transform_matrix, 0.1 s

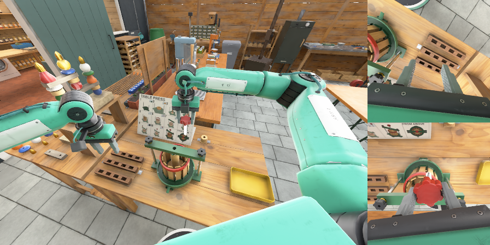R 555 -130 319, 0 0 -100, -33 -94 0, 50. L 483 201 293, 1 0 -100, 20 98 0, 51. Base. Camera 138 -19 698, 72 -18 -67, -23 -97 0
right matrix: 0.943 -0.333 -0.001 0.555 -0.333 -0.943 -0.002 -0.130 0.000 0.002 -1.000 0.319; gripper: 0.050
left matrix: -0.981 0.195 0.005 0.483 0.195 0.981 -0.003 0.201 -0.006 -0.002 -1.000 0.293; gripper: 0.051
base: 0.000 0.000 0.000

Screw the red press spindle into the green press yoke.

right matrix: 0.999 -0.035 -0.002 0.538 -0.035 -0.999 -0.003 -0.108 -0.002 0.003 -1.000 0.330; gripper: 0.039
